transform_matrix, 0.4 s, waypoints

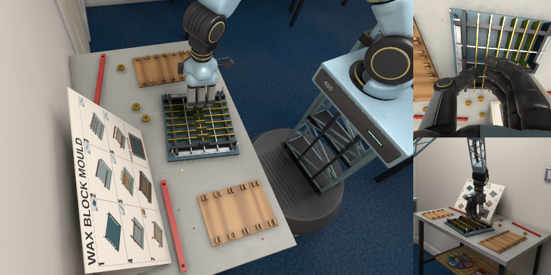R 525 -246 887, 1 4 -100, 27 96 4, 10, tips 0 -18 176, 30 15 178, 0 16 178, -30 16 178. Camera 836 243 1610, -32 -40 -86, -88 46 11
matrix: -0.964 0.265 0.012 0.525 0.265 0.963 0.043 -0.246 0.000 0.045 -0.999 0.887; gripper: 0.010; thumb: 0.000 -0.018 0.176; index: 0.030 0.015 0.178; middle: 0.000 0.016 0.178; ring: -0.030 0.016 0.178

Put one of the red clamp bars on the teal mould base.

matrix: -0.985 -0.174 0.004 0.584 -0.174 0.985 -0.002 -0.163 -0.004 -0.003 -1.000 0.892; gripper: 0.011; index: 0.030 0.016 0.178; ring: -0.030 0.017 0.178
